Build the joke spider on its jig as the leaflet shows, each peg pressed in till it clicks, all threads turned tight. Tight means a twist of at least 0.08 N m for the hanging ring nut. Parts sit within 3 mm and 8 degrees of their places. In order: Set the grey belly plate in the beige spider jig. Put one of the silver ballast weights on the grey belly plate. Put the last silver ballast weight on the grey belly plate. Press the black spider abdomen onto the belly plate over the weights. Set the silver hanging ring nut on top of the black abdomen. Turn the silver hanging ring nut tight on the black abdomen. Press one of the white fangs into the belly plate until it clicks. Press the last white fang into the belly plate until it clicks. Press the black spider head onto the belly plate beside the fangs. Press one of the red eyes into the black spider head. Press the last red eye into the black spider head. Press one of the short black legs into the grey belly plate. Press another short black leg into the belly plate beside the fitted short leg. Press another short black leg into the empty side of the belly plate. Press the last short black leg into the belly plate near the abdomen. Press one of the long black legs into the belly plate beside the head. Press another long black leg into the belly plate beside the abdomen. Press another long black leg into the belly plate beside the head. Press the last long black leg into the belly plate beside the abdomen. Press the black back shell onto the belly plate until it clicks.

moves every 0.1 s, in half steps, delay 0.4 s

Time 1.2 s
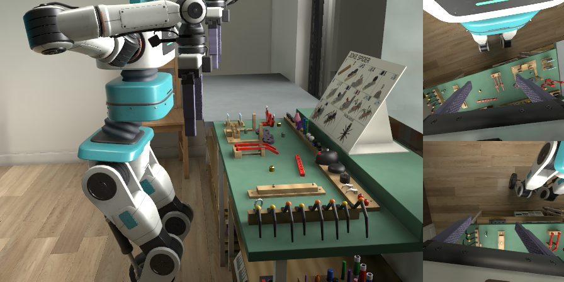C518 R487570497500600500509500600128e416510474 L501546591500600500509500600128e513489664

hold
B500500498
B500500493
B500500485
B500500477
R498500499 B500500470
B500500463
B500500457
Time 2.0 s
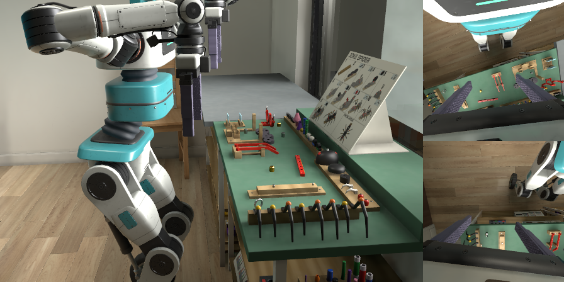C518 R485570497500600500511500599128e414510474 L500546590500600500511500599128e514489664

L498500499 B500500450
B500500444
R498500499 B500500439
B500500435
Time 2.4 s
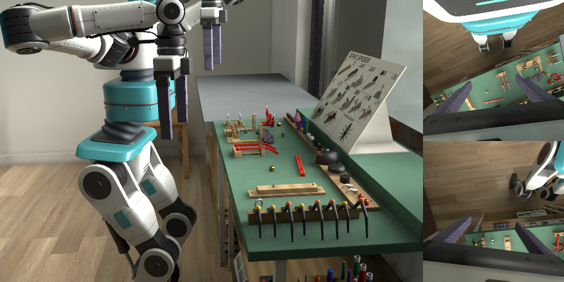C518 R471570490500600500522500597128e398510477 L498546581500600500522500598128e520489653

B500500430
B500500426
B500500423
L498500499 B500500421
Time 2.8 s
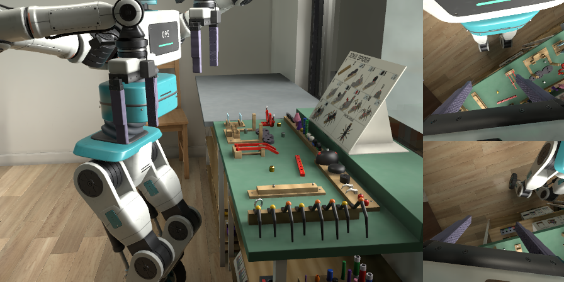C518 R452570485500600500537500593128e380510482 L492546570500600500537500593128e525489640

B500500419
B500500417
B500500417
R499500502 B500500418
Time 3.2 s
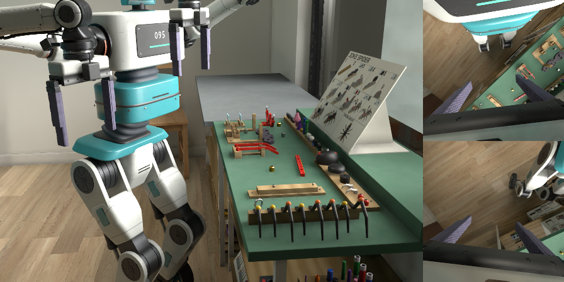C518 R423570482500600500557500582128e353510496 L482546556500600500557500582128e529489617

B500500419
B500500420
B500500422
B500500425
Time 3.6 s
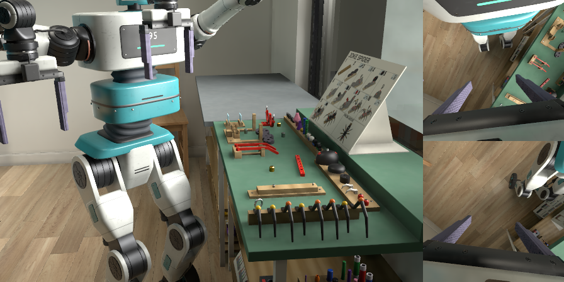C518 R391570487500600500576500565128e327510518 L466546544500600500576500565128e527489591

B500500429
B500500433
B500500438
L501500498 B500500443
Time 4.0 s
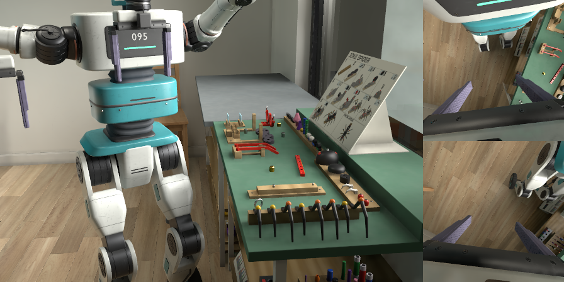C518 R363570500500600500590500544128e307509545 L449546537500600500590500545128e520489567

R501500498 B500500449
B500500455
L502500501 B500500461
B500500468
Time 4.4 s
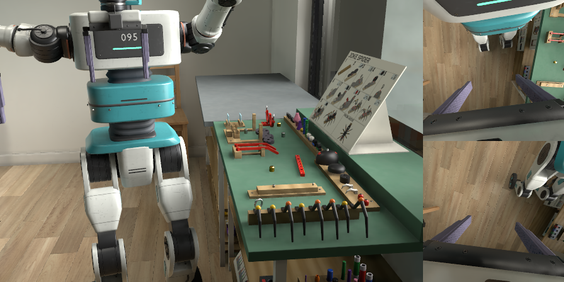C518 R342570515500600500597500526128e297509571 L434546533500600500597500526128e509489549

B500500476
B500500483
R501500498 L501500498 B500500490
B502500494
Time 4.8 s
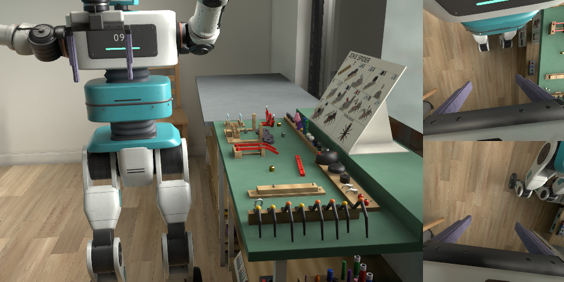C518 R330570526500600500599500513128e293510589 L425546533500600500599500513128e500489538

B511500487
B524499472
B538499456
R497502498 L498502496 B548498444
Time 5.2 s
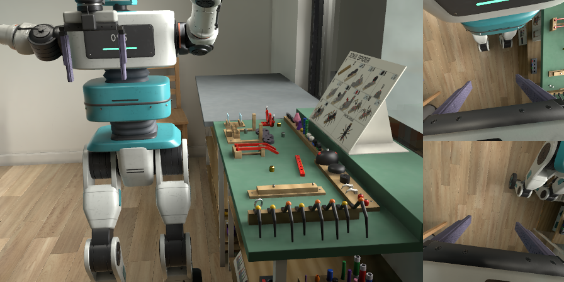C518 R327570531500600500600500508128e292510597 L421546533500600500600500508128e496489533

B554497436
B556496433
L497500500 B554497435
B548497443
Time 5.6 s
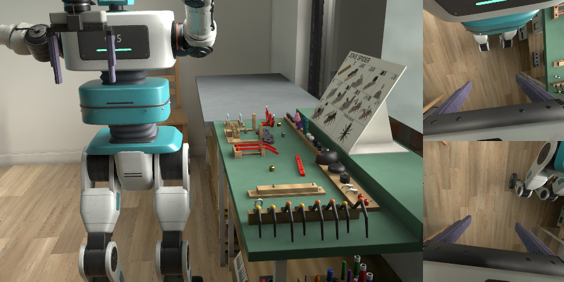C518 R320570529500600500600500498128e291510598 L414546522500600500600500498128e490489519

B538498455
B525499469
B511500485
R504498501 L505498504
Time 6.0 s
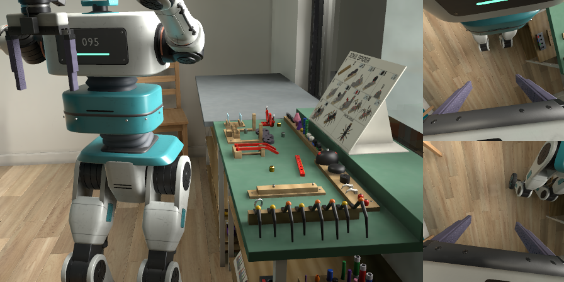C518 R305570528500600500598500478128e292510601 L396546502500600500598500478128e471489484

hold
L500500500
hold
hold
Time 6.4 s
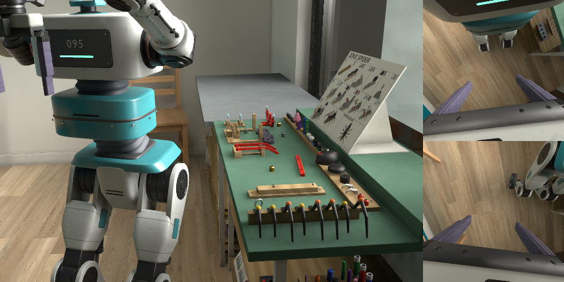C518 R300570528500600500596500471128e292510603 L388546495500600500596500471128e458489468

hold
hold
B500500502
B501500507
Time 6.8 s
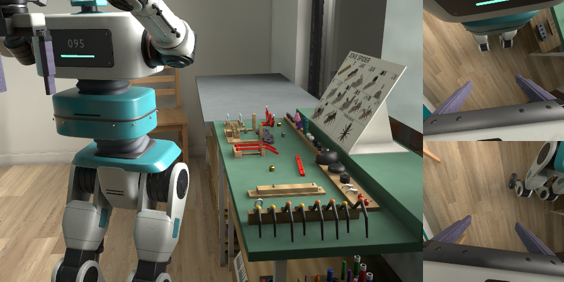C518 R300570528500600500596500471128e292510602 L389546496500600500596500471128e458489469

B502500513
B503500519
B504500524
R501500498 B504500529
B505500535
B506500540
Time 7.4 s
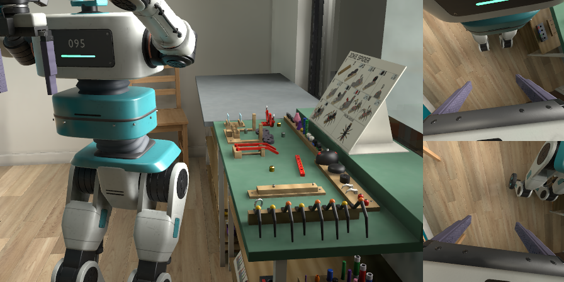C518 R301570525500600500596500473128e291510599 L390546495500600500596500473128e460489469

L501500498 B507500545
B507501550
B508501555
R501500498 B509501559
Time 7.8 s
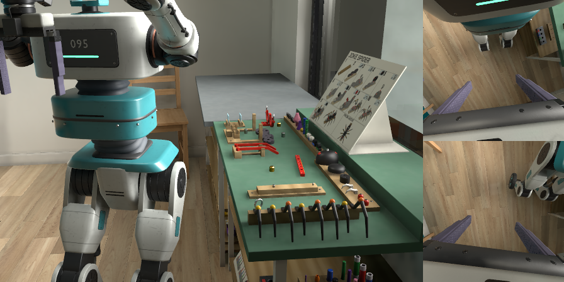C518 R304570513500600500598500481128e288510586 L396546490500600500598500481128e468489471

B510500563
B510500567
L502500501 B510501570
B511501573
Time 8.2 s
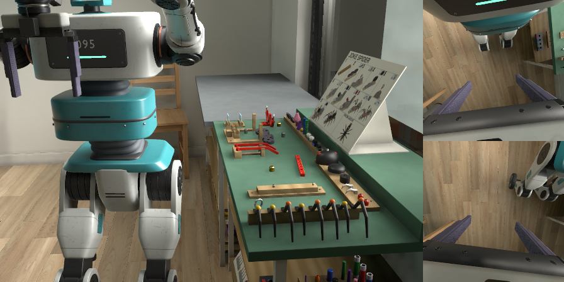C518 R313570493500600500600500496128e285510562 L407546484500600500600500497128e481489476

B511501576
B511501578
B512501580
B512501582
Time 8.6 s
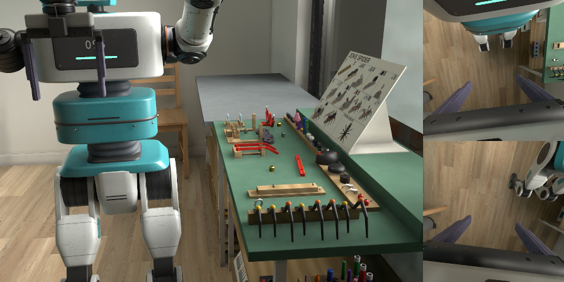C518 R329570467500600500599500517128e288511530 L423546478500600500599500517128e497489485

B512501584
B513501584
B513501585
B513501585
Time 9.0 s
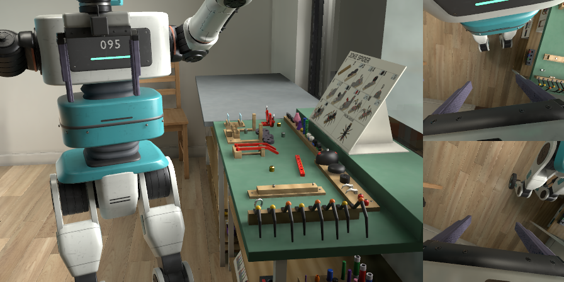C518 R354570443500600500592500540128e299511494 L442546476500600500592500540128e513489500

B512501584
B512501584
B512501583
B512500581
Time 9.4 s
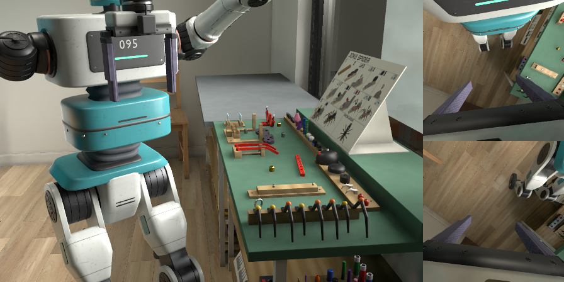C518 R391570422500600500577500564128e327511451 L466546479500600500576500565128e528489526

B512500579
B512501578
B511501575
B510501572
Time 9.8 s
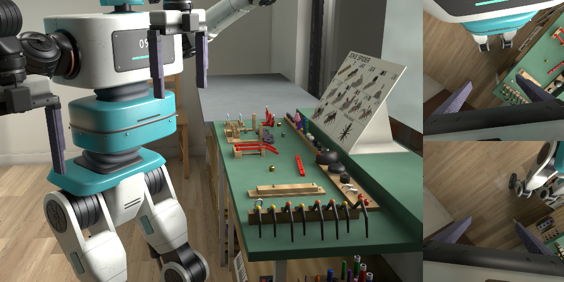C518 R422570415500600500560500580128e350511431 L483546487500600500560500580128e532489543

B510501568
B510501565
B509500561
B508500557
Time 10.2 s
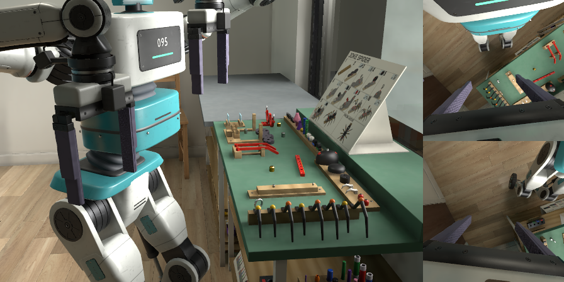C518 R457570414500600500539500592128e382511413 L499546499500600500539500592128e533489565

B508500553
B507500548
B507500543
B506501538
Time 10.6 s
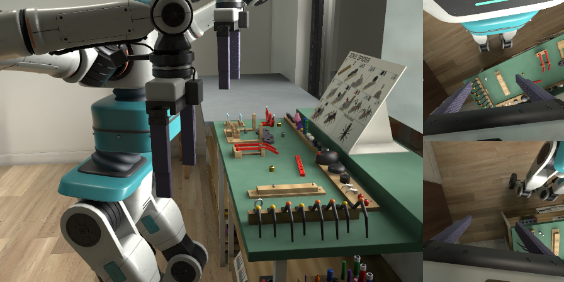C518 R486570420500600500520500598128e413511404 L510546511500600500520500598128e530489583

B505501533
R498498499 L500500500 B504500527
B503500521
L500500497 B502500516
